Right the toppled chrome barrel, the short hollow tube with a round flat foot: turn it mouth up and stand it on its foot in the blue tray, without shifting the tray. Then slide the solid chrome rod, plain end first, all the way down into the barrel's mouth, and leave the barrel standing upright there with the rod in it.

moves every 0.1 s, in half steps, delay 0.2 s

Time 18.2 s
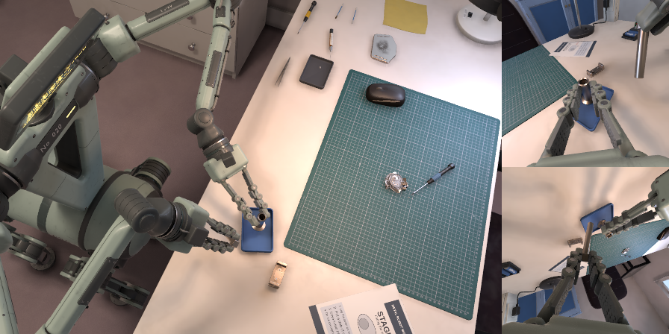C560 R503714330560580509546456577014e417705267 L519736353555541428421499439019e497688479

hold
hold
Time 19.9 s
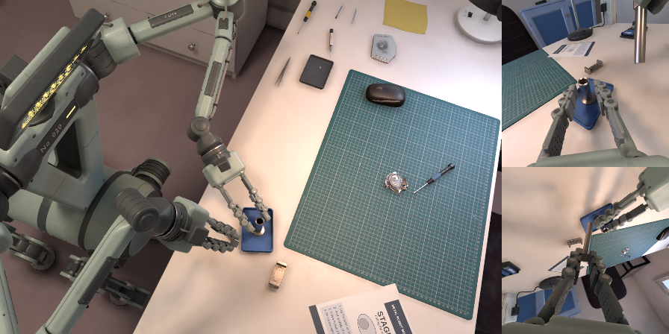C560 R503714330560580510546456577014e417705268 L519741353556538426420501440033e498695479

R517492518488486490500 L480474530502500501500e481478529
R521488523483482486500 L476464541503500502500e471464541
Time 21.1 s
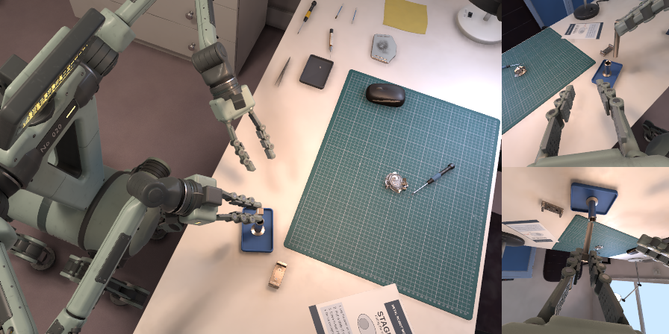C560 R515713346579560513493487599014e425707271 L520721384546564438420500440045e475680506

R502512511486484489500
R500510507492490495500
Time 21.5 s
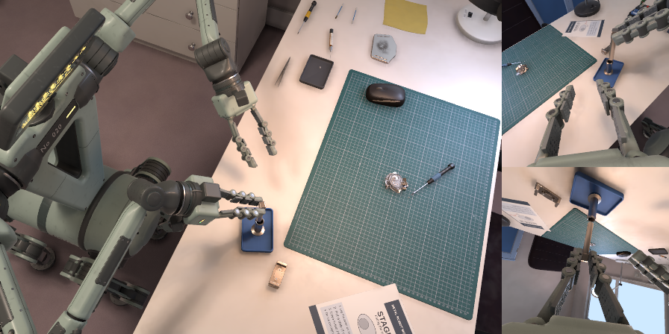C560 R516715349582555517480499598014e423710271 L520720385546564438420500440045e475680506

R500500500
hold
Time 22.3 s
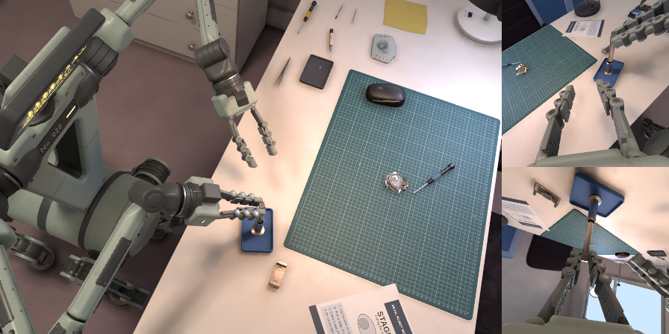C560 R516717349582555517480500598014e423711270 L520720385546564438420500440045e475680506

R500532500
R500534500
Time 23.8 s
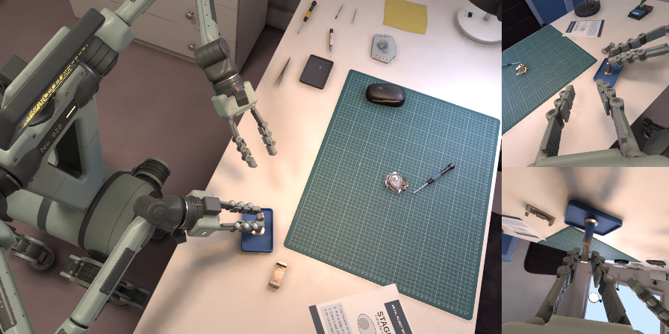C560 R516731349582554518479500598024e421718269 L520720385546564438420500440045e475680506

R506474502
R508470503
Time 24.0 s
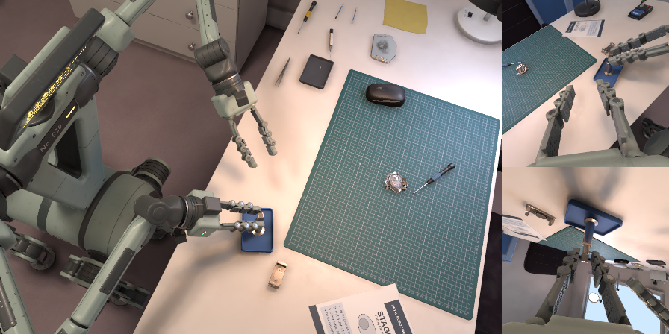C560 R517729349582554518479500598024e421717270 L520720385546564438420500440045e475680506

R508472503
R504482500
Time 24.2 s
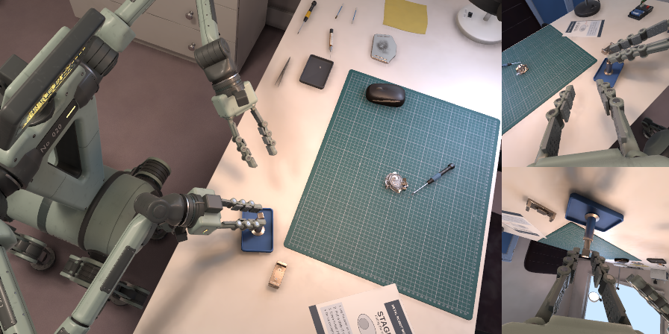C560 R517726349582554518479500598024e422715270 L520720385546564438420500440045e475680506

R503492499
hold
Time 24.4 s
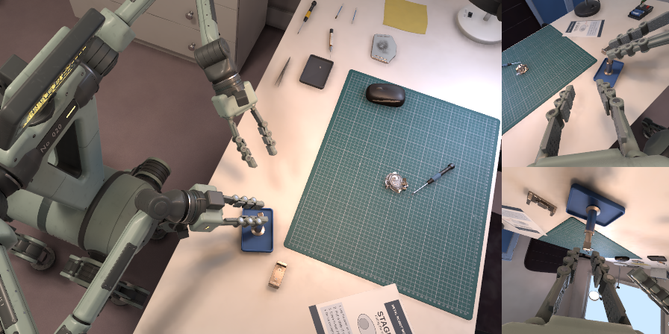C560 R518723350582555518479500598024e423714271 L520720385546564438420500440045e475680506

hold
R500500500500500500476
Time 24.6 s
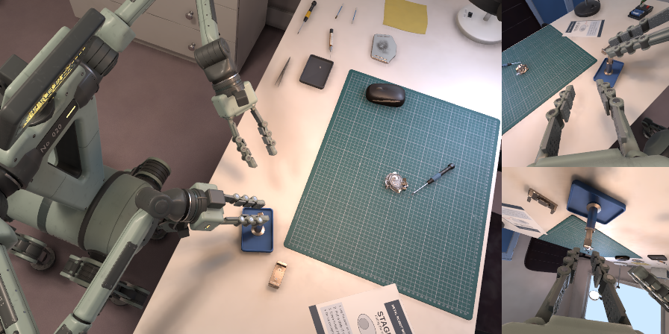C560 R518723349582555518479500598024e423714271 L520720385546564438420500440045e475680506

hold
hold
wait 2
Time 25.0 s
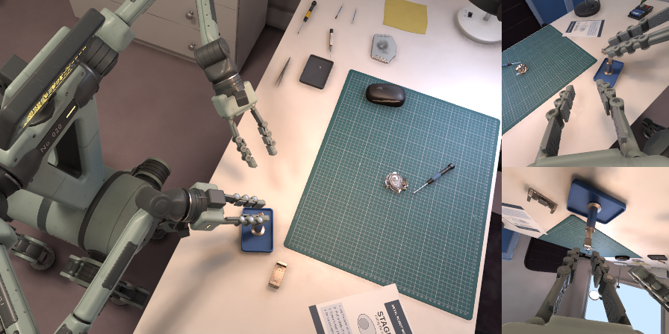C560 R518723349582555518479500598024e423714271 L520720385546564438420500440045e475680506

hold
hold
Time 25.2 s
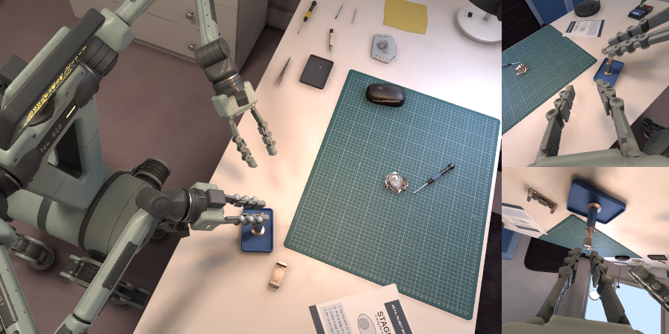C560 R518723349582555518479500598010e423714271 L520720385546564438420500440045e475680506

hold
hold
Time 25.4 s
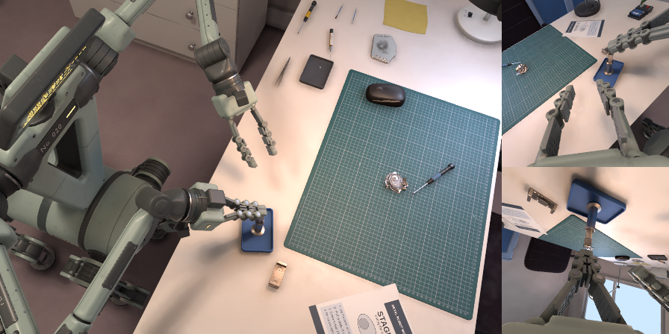C560 R518723349582555518479500598000e423714271 L520720385546564438420500440045e475680506

hold
R500504500
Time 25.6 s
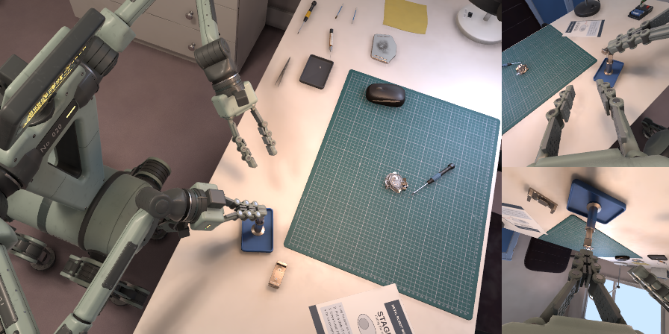C560 R518723349582555518479500598000e423714271 L520720385546564438420500440045e475680506

R500510500499502502500
R500520500500502504500
R502528501498500506500
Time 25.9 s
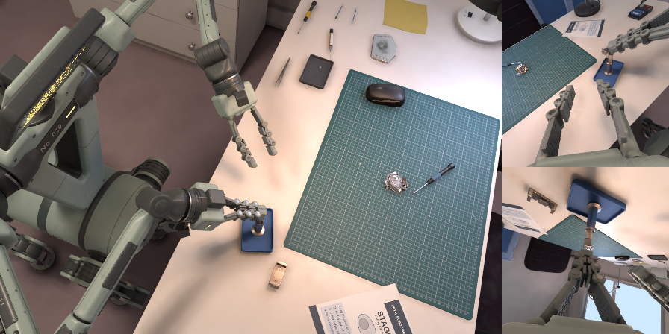C560 R518724349582555517479500598000e424714271 L520720385546564438420500440045e475680506

R500540500499500509500
R502554501499500513500
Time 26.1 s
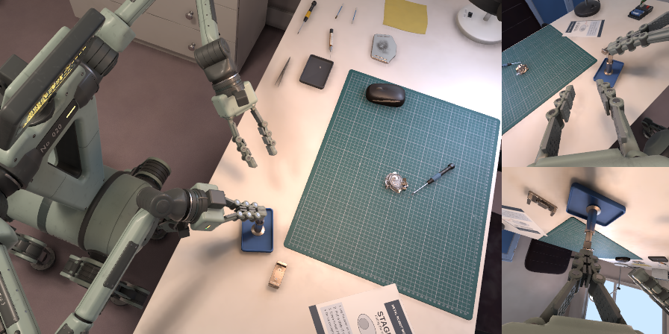C560 R519725350582555517480500598000e424715271 L520720385546564438420500440045e475680506

R503562499497500515500
R503568499498500518500
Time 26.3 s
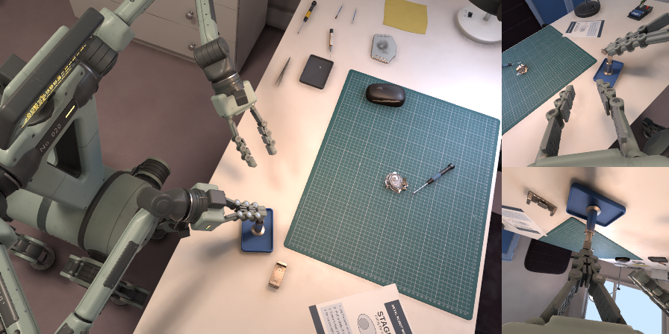C560 R518725350582555517480500598000e424715271 L520720385546564438420500440045e475680506

R501570498
hold
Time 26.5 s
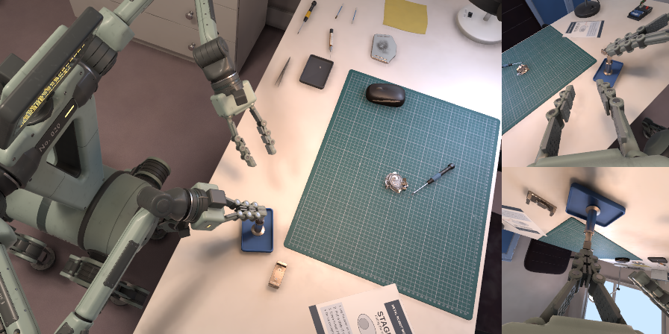C560 R519725350582555517479501598000e424715271 L520720385546564438420500440045e475680506

hold
hold
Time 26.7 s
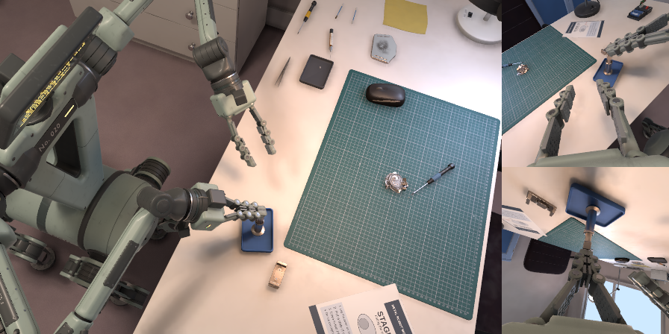C560 R518725350582555517479501598000e424715271 L519720385546564438420500440045e475680506

hold
R504560498499502516500
R504550498499502513500
R504530498501500510500
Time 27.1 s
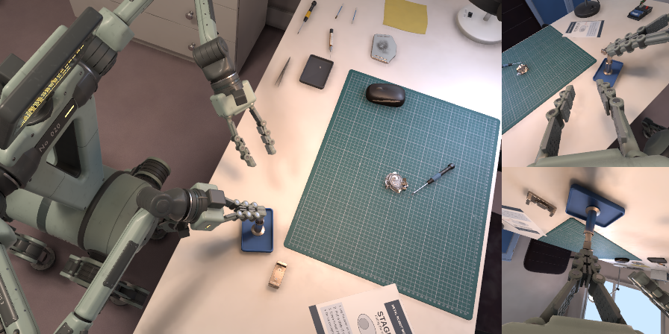C560 R518725350582555517480501598000e424715271 L519720385546564438420500440045e475680506

R500508496501500506540
R493482488501500506540
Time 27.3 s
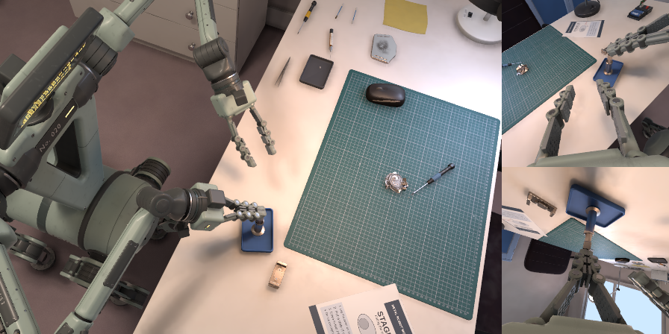C560 R518725350581556517479500598000e424715271 L520720385546564438420500440045e475680506

R483456479499502509540
R467438462496500514540
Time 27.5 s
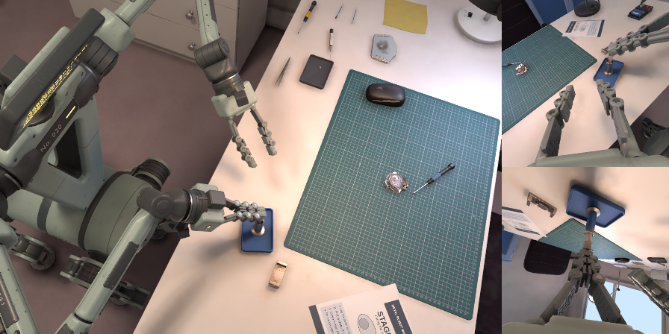C560 R518724349580557517479500598000e423714271 L520721385546564438420500440045e475680506

R456444450495500518540
R449456443496500521540
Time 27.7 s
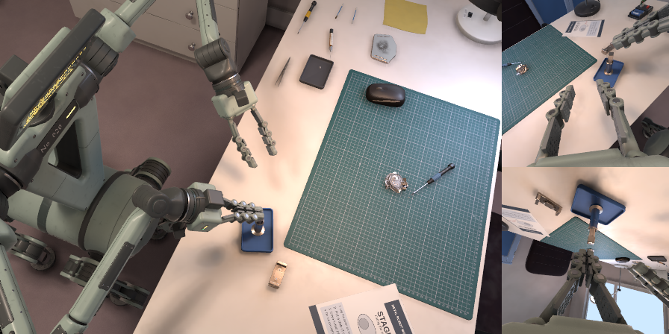C560 R514717345578561516480500598011e421709269 L520720385546564438420500440045e475680506

R449466443497500519540
R460474455497500515532
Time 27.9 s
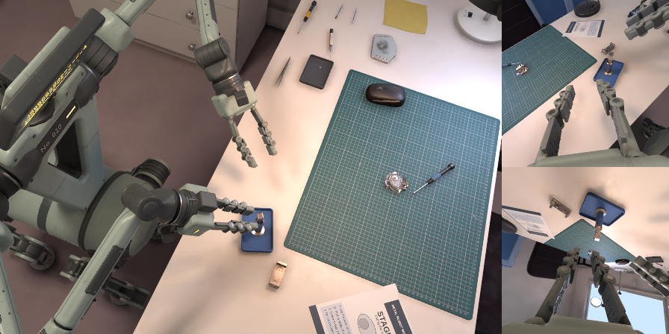C560 R509712339573567515480500598038e417705267 L520720385546564438420500440045e475680506

R475486469496500509500
R488494485497500505500
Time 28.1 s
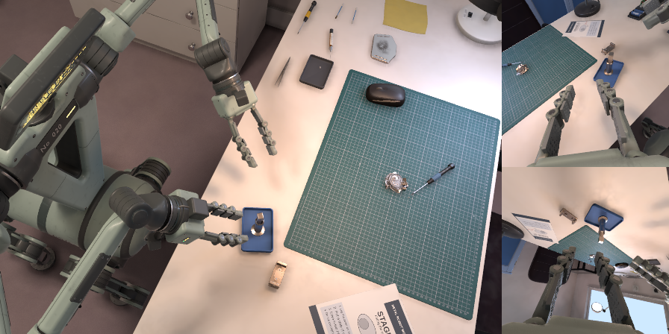C560 R504709334569571515480499598046e413703266 L520720385546564438420500440045e475680506

hold
hold
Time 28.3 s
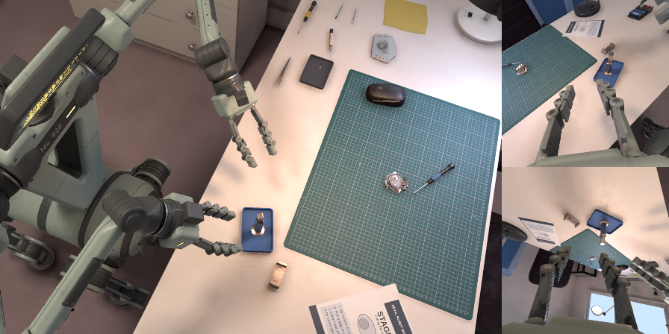C560 R503708332567572514480500598070e412702265 L520720385546564438420500440045e475680506

hold
R500502500
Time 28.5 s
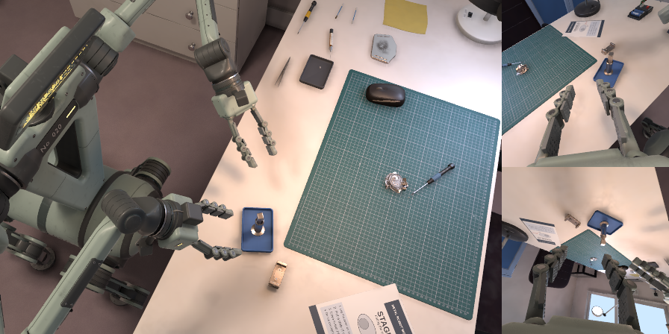C560 R503708332567573514480500598070e412702265 L520720385546564438420500440045e475680506

hold
hold
